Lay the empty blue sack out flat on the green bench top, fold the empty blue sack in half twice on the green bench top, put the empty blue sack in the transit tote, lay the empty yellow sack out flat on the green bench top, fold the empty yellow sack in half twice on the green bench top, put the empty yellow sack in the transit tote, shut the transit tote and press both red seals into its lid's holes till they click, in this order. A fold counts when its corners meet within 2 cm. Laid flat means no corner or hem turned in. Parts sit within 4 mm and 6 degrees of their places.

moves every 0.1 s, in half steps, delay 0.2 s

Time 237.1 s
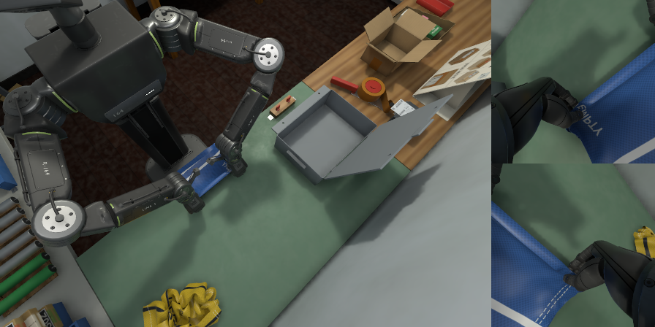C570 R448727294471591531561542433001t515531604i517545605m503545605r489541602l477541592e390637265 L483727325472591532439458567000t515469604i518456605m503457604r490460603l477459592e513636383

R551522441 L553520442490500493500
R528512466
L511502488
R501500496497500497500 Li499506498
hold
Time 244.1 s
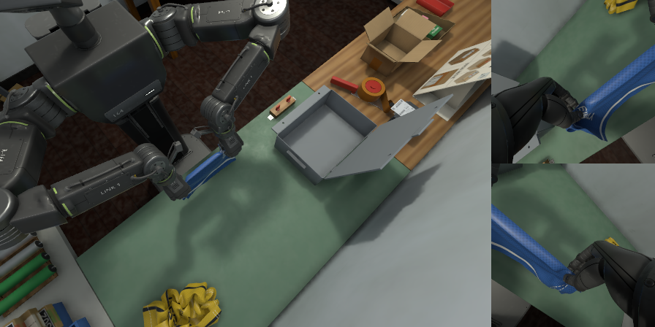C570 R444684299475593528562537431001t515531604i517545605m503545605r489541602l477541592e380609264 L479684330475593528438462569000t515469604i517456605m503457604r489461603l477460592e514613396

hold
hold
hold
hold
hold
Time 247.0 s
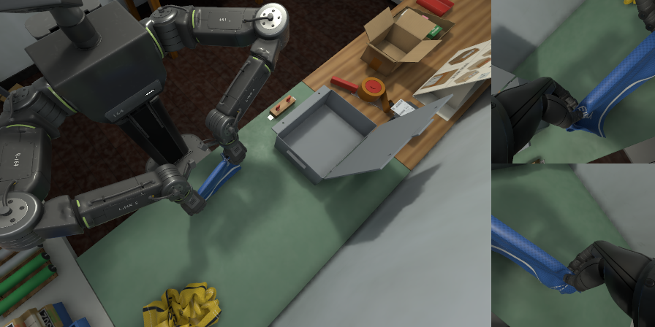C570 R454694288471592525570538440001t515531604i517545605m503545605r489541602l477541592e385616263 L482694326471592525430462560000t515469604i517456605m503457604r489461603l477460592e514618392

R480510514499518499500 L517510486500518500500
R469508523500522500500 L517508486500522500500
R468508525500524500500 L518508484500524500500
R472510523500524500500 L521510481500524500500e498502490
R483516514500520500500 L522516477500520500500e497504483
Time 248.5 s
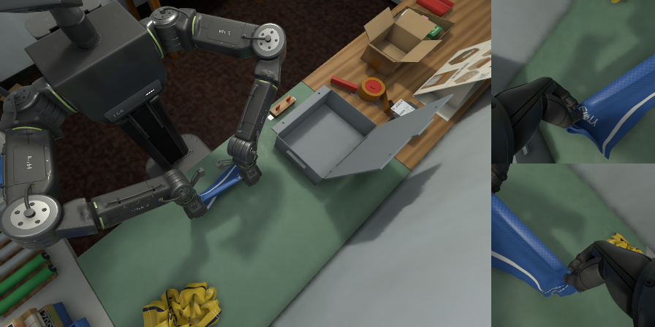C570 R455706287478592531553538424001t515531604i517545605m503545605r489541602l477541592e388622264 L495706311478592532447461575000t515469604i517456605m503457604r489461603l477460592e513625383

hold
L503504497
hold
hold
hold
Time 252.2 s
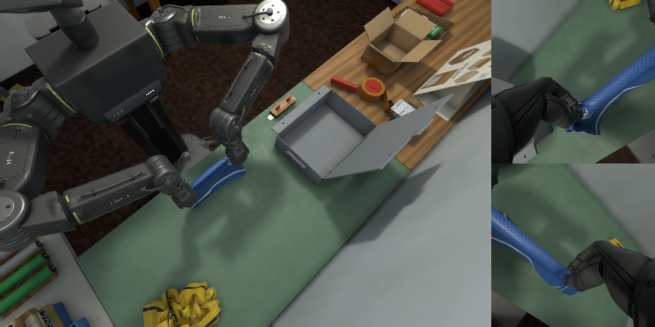C570 R447687296473591532561542432001t515531604i517545605m503545605r489541602l477541592e381612263 L482688327472591531439458568000t515469604i517456605m503457604r489461603l477460592e514615394

R403490604532498531500e496490501 L404490605533500529500e503506520
R401500605533498532500e500508497 L403500606534500530500
R403508604533500532500 L404510605534500530500
R407522596532500531500 L410522599533500529500
R429556573523500522500 L431556575524500521500
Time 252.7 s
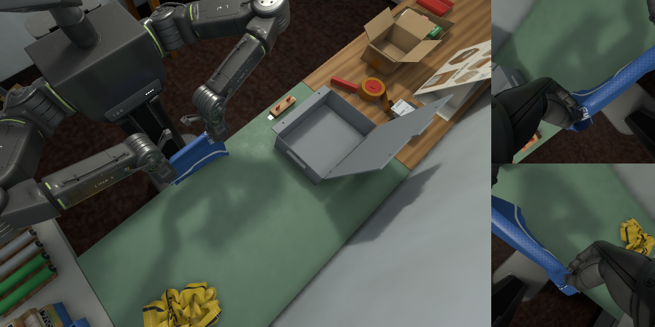C570 R429682316459579546553562442001t515531604i517545605m503545605r489541602l477541592e379605264 L464682347459579546447438559000t515469604i517456605m503457604r489461603l477460592e514610399

R457590545e531576491 L460590545
R489610512503500503500 L490610510503502503500
R514606483496500496500 L515606484496502496500
R537572458486500486500 L540572458484500488500
R555534437478500479500 L557534438477500481500
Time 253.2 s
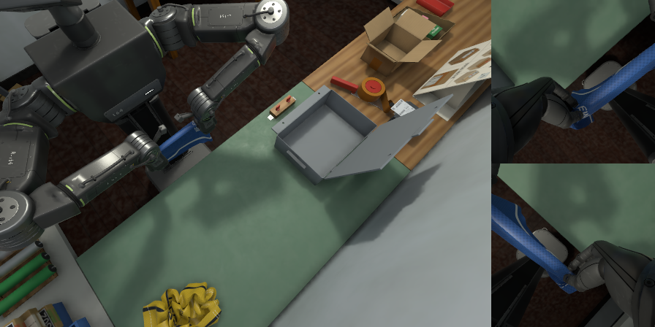C570 R417693329450565557543576451001t515531604i517545605m503545605r489541602l477541592e383616263 L452693360449565557456424548000t515469604i517456605m503457604r489461603l477460592e515619396

R568504424473500474500 L569502425471500475500e499484499
R573490418471500472500 L575488419471500472500e497474494
R572484419474500475500 L574482421474500475500e497474494
R569482422477500481500 L571482424478500479500e496480490
R567480425481500485500 L568480427481500482500
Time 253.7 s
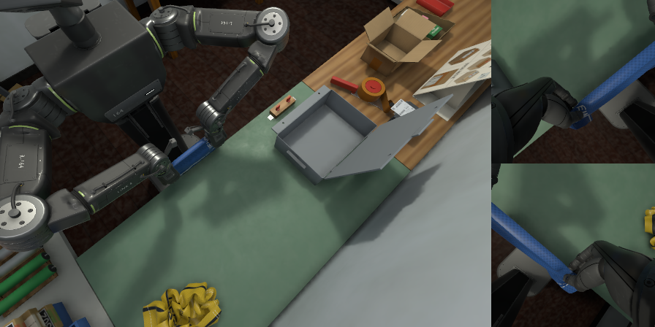C570 R427701317458577547552563442001t515531604i517545605m503545605r489541602l477541592e384619263 L462701349458577547449437558000t515469604i517456605m503457604r489461603l477460592e515621394

R564480428483500486500e500480503 L565480430484500485500
R562480430486500486500e504486504 L564478431484500485500
R561480431486500486500e503486503 L562478432486500486500
R561480431486500486500e507492504 L562478432484500488500
R561480431486500486500e507492504 L561480431484500488500
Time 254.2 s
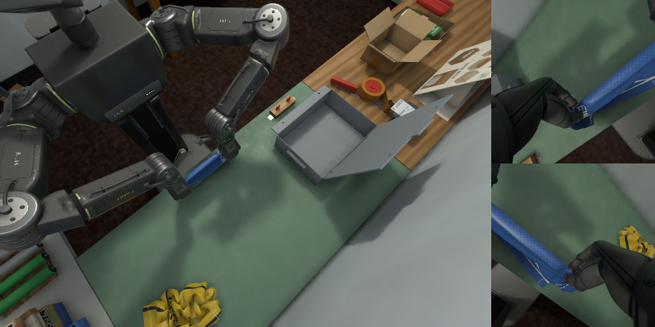C570 R441698302467587537558549435001t515531604i517545605m503545605r489541602l477541592e385615264 L476698333467587537442450565000t515469604i517456605m503457604r489461603l477460592e514618392

R561480431486500486500 L561480431486500486500
R557480435486500486500 L558480437486500486500
R535484461 L537484458
R508490489493502493500 L514488486493502493500
R486494514 L492494509
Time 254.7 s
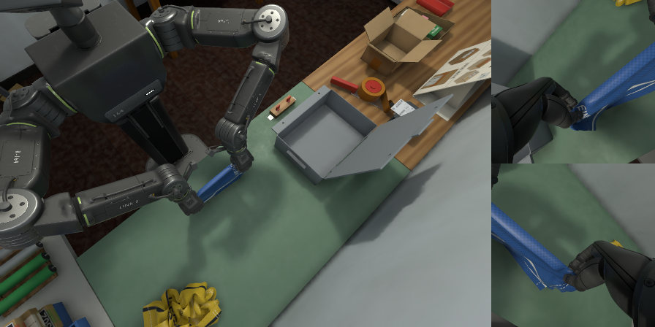C570 R453695288475592529562538431001t515531604i517545605m503545605r489541602l477541592e386613264 L488695320475592529438462569000t515469604i517456605m503457604r489461603l477460592e513617388

R475496526497504497500 L479496522497502497500
R471496530 L475498526499504499500
R469498532500504500500 L475498526
R469500532 L476498527500504500500
R471500530e497492500 L478498526e500494511
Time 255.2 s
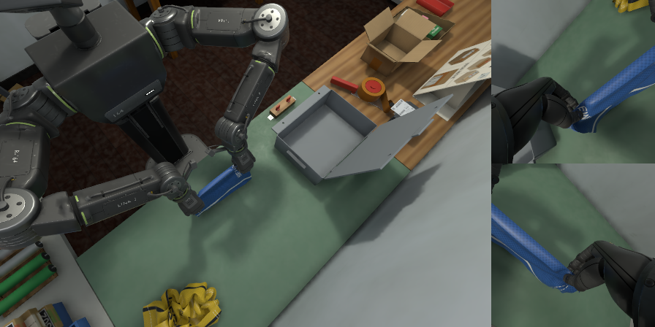C570 R453694289478594526562534429001t515531604i517545605m503545605r489541602l477541592e385612264 L488694319478594526438466571000t515469604i517456605m503457604r489461603l477460592e513616389

R478498523500502500500 L483498520
L489498512
hold
R496500501
hold
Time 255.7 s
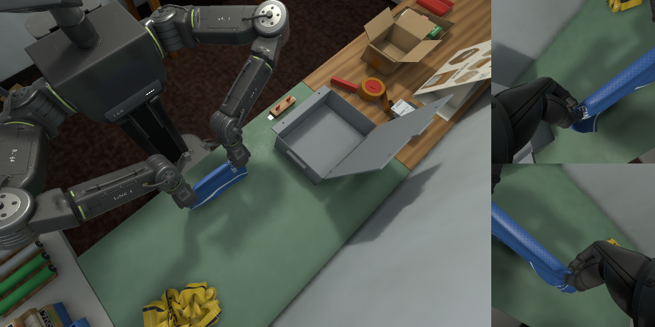C570 R449694294478594526561534428001t515531604i517545605m503545605r489541602l477541592e384611264 L485694323478594526439466572000t515469604i517456605m503457604r489461603l477460592e514616391

hold
hold
hold
hold
hold
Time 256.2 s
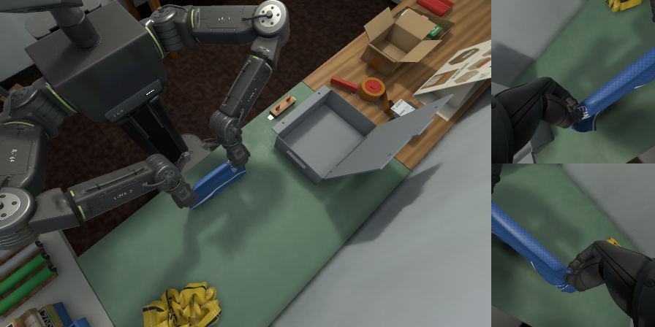C570 R448694294478594526560534428001t515531604i517545605m503545605r489541602l477541592e384611264 L485693323478594526439466572000t515469604i517456605m503457604r489461603l477460592e514615391

hold
hold
hold
hold
hold
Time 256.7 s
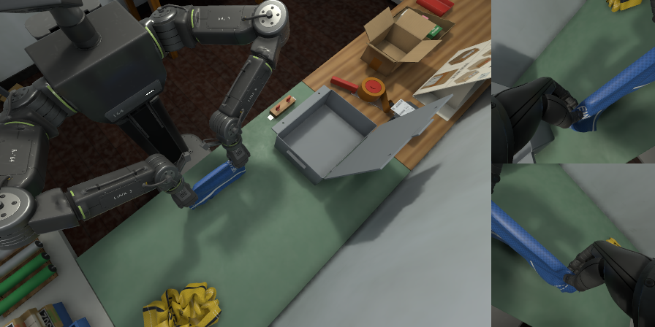C570 R448694294478594526560534428001t515531604i517545605m503545605r489541602l477541592e384611264 L485693323478594526439466572000t515469604i517456605m503457604r489461603l477460592e514615391

hold
hold
hold
hold
hold
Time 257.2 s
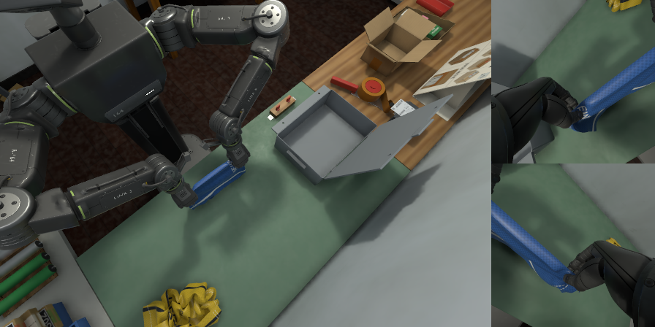C570 R448694294478594526560534428001t515531604i517545605m503545605r489541602l477541592e384611264 L485693323478594526439466572000t515469604i517456605m503457604r489461603l477460592e514615391

hold
hold
hold
hold
hold
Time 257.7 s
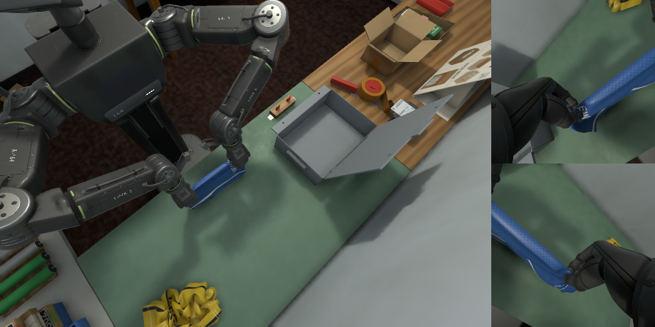C570 R448694294478594526560534428001t515531604i517545605m503545605r489541602l477541592e384611264 L485693323478594526439466572000t515469604i517456605m503457604r489461603l477460592e514615391

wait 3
R489480509504496504500 L486482514504498504500
R481464517509494508500 L474464530509496508500
R467458532512494511500 L460458545512494511500
R457466545512496511500 L450466555512496511500
R449478553512498511500 L445478560512498511500
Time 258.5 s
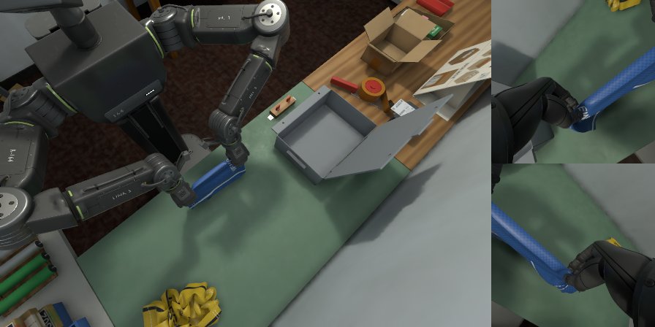C570 R447692295477593528561536429001t515531604i517545605m503545605r489541602l477541592e383610264 L483692325476593528439464571000t515469604i517456605m503457604r489461603l477460592e514615392

R447490555510498510500 L446490559511500508500e500492514
R468504533 L468504536e500498503
R492516506501500501500 L493516507501500501500e498506490
R517524480499498499500 L517524483499498499500e501510487
R530524463496498496500 L529524467496498496500
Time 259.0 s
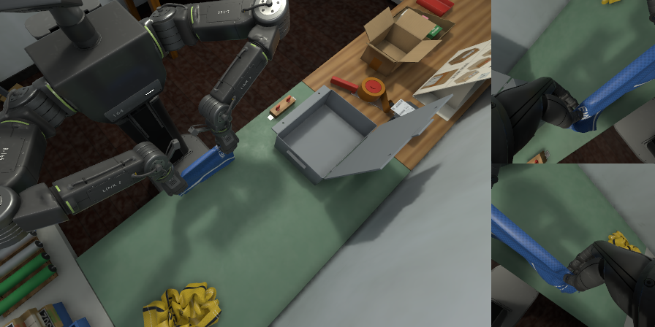C570 R439687304470589533560545433001t515531604i517545605m503545605r489541602l477541592e381608264 L474687336470589533441455567000t515469604i517456605m503457604r489461603l477460592e514612396

R542522454494498494500e513510501 L536522460494496494500
R544520451493496493500 L537518458493496493500
R546518450493496493500 L540516458493496493500
R546516450493496493500 L540516458493496493500
R544516448493498493500 L539516457493498493500
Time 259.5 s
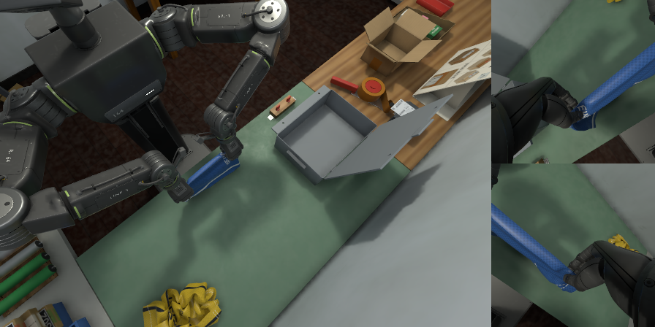C570 R444691299471590532561543433001t515531604i517545605m503545605r489541602l477541592e383610264 L478692331471590532439457567000t515469604i517456605m503457604r489461603l477460592e514614393

R542516451494498494500 L537516458494498494500
R537516455 L536516460
R535516461496500496500 L535516461496500496500e495506473
R525520471496504496500 L532520464496504496500e497508477
R515524481496508496500 L529522467496508496500
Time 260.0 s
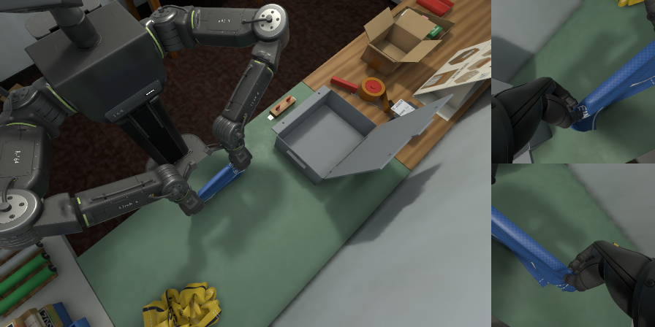C570 R453695288474593527564538433001t515531604i517545605m503545605r489541602l477541592e386614264 L487695321474593527436462567000t515469604i517456605m503457604r489461603l477460592e514617389

R507526490497510497500 L528526468497510497500
R506528491497512497500 L526528470497510497500
R508530489 L526530473499510499500
R512534484499506499500e520520505 L526534473
R517536480499504499500 L525536474
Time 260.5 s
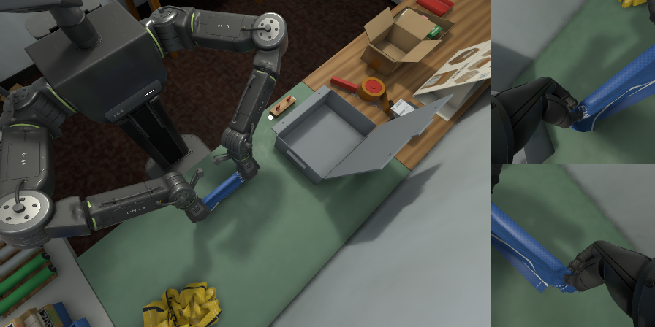C570 R457699284476594526562535430001t515531604i517545605m503545605r489541602l477541592e389617264 L492699315477594527438465570000t515469604i517456605m503457604r489461603l477460592e513619384

R517538480 L524536473499502499500
R512528484 L518528481
hold
hold
hold
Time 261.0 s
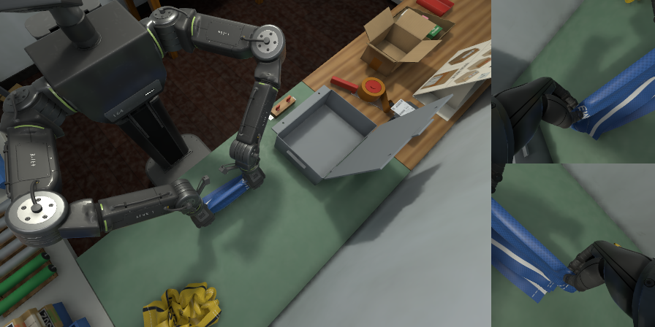C570 R461707280478594527560535428001t515531604i517545605m503545605r489541602l477541592e392621265 L498707309478594527441465572000t515469604i517456605m503457604r489461603l477460592e512624380

hold
hold
hold
R507470493496498496500 L501470499494498497500
R512442484493496493500 L504442496490496493500
R519418477488494489500 L508418491487494490500e502456518
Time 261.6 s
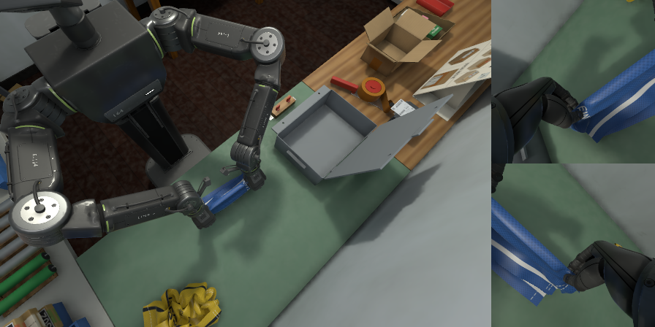C570 R461708280478594527560534427001t515531604i517545605m503545605r489541602l477541592e392622265 L498708308478594527441466573000t515469604i517456605m503457604r489461603l477460592e512625380

R522412474487494490500 L510412490487494488500
R526418470486494489500 L517420483488494489500
R530430466486496489500e499466507 L524430476488496489500
R535442461487498488500e502474507 L532442467488498489500
R536452460488500489500e509480508 L533452463488500489500
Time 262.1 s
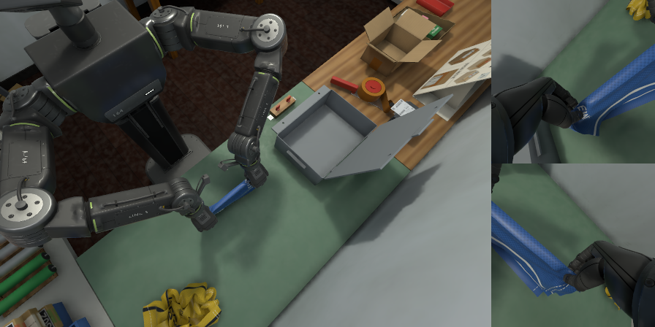C570 R465695275483597519564526427001t515531604i517545605m503545605r489541602l477541592e390615265 L500694306483597519436475573000t515469604i517456605m503457604r489461603l477460592e512618383

R530462466490500490500 L530462466490500490500
R524474473491500492500 L524476473491500492500
R514486483 L515488484
R507496490 L508498491
R503502497 L503504497
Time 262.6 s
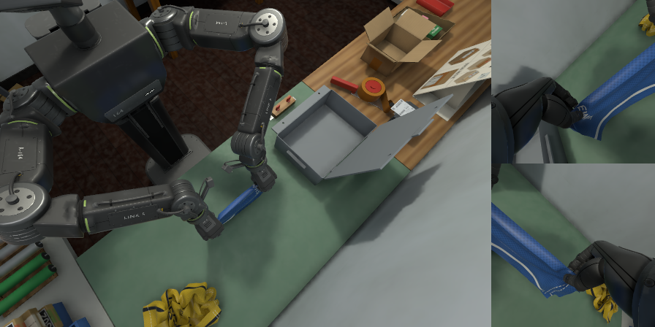C570 R472685267489599512566516426001t515532604i517545605m503545605r489541602l477541592e391611267 L507685299490599512434484574000t515469604i517456606m503457604r489461603l477460592e511614382

R500506500 L500508500
R494510506 L494514506
R487512510501500501500 L489518512
R479518519 L481524520501500501500
R475522526503500503500 L475526526
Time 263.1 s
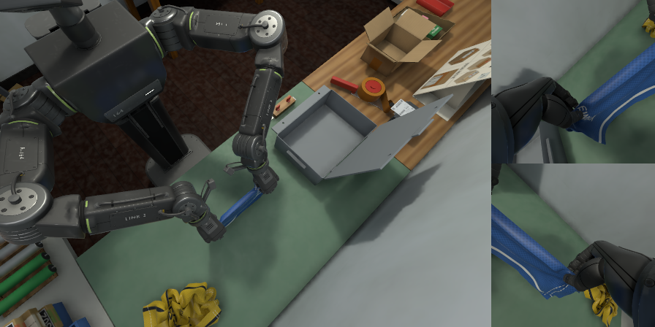C570 R473686266491599510566514426001t515532604i517545605m503545605r489541602l477541592e391612267 L508686297491599511434486574000t515469604i517456606m503457604r489461603l477460592e511615381

R471524530 L471530530503500503500
R469524532503500503500 L471530533503500503500e503506508
R467522535503500503500 L468530536503500503500
R465520536503500503500e494502497 L467524537503500503500
R463516539503500503500e496498499 L465518539503500503500
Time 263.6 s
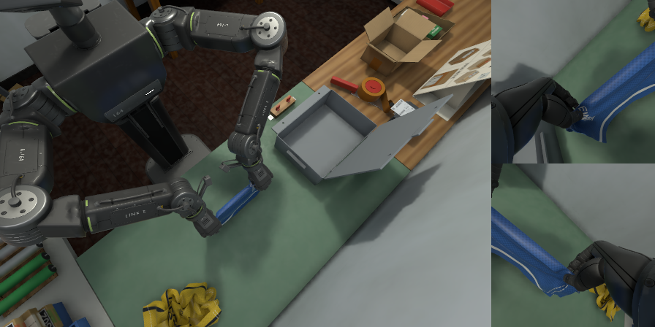C570 R469690270490599512566516426001t515532604i517545605m503545605r489541602l477541592e390613266 L504691301490599511434485574000t515469604i517456606m503457604r489461603l477460592e512617383

R463512539503500503500 L463514539504500504500
R461508540503500503500 L463510542
R461506540503500503500 L463510542
R463508539503500503500 L463510542503500503500
R464510537 L467512537
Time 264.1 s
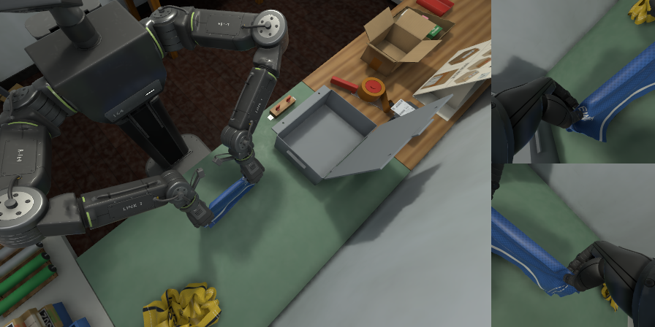C570 R462694278488598513565518427001t515532604i517545605m503545605r489541602l477541592e388613265 L497696309488598514435482573000t515469604i517456606m503457604r489461603l477460592e513618386

R475520526499500499500 L478518526499500499500
R489528512496500496500 L489526512496500496500
R499536501493500493500 L499532501493500493500
R501540496493500493500e511524500 L501534496491500492500
R500542497491500492500e513526501 L501536499491500492500e500522489
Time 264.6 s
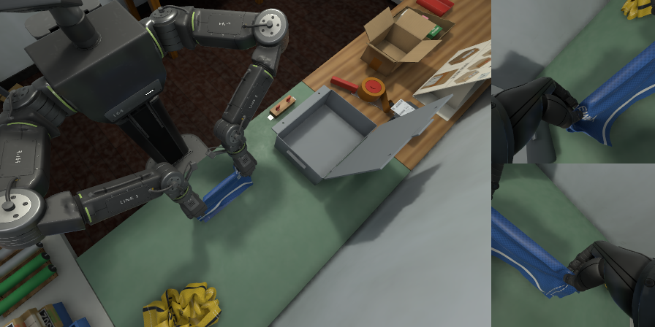C570 R457696284487598514565519427001t515532604i517545605m503545605r489541602l477541592e387614264 L492698316487598514435481573000t515469604i517456606m503457604r489461603l477460592e514620389

R499542499491500492500e513526501 L500534500491500492500
R497542503491500492500 L497534503491500492500
R497540503491500492500 L497532503491500492500
R497530503 L499524501
hold
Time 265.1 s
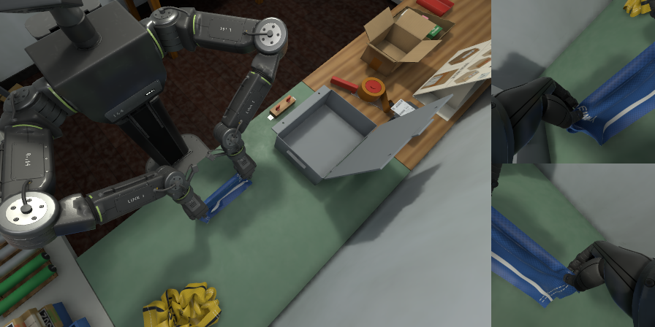C570 R457705284493599508566511426001t515532604i517545605m503545605r489541602l477541592e389619264 L492706315493599508434489574000t515469604i517456606m503457604r489461603l477460592e514624387

R497506500
hold
hold
hold
hold
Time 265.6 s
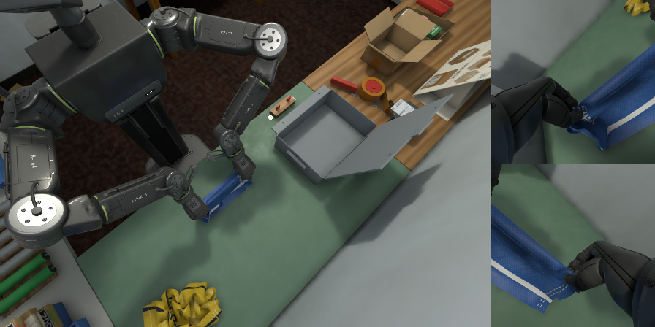C570 R457709284495600505566507426001t515532604i517545605m503545605r489541602l477541592e390622264 L492709315495600505434493574000t515469604i517456606m503457604r489461603l477460592e514627387

hold
R496512501499500499500 L496512504499500499500
R493524504497500497500 L494524506497500497500
R493536507496500496500 L493534507496500496500
R493540507496500496500 L493538507496500496500
R493542507496500496500 L493540507496500496500
R493542507 L493540507496500496500e496530490
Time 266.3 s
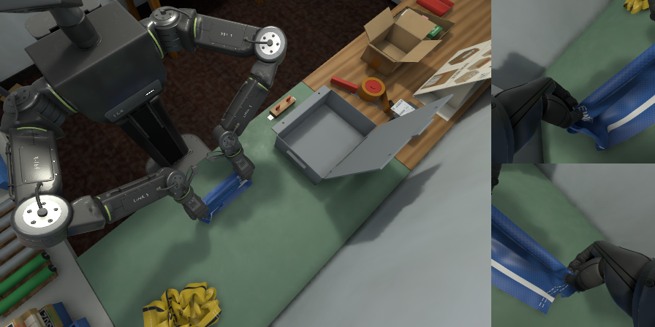C570 R457712284496600504566506426001t515532604i517545605m503545605r489541602l477541592e390625264 L492713315496600504433495574000t515469604i517456606m503457604r489461603l477460592e514629387

R493540507496500496500 L493540507e496528490
R492540506e496550501 L492540509496500496500e496528490
R492540506496500496500 L493540507
R492540506496500496500 L493538507494500497500
R493528504 L494526506
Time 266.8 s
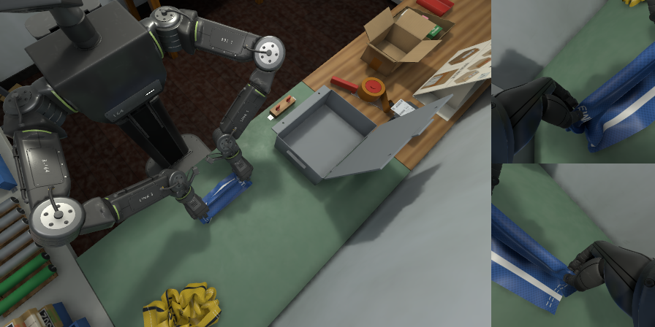C570 R456721285498600501567502426001t515532604i517545605m503545605r489541602l477541592e391632265 L491721317499600501433498575000t515469604i517456606m503457604r489461603l477460592e513635385

L496514504
hold
hold
L499500501
hold
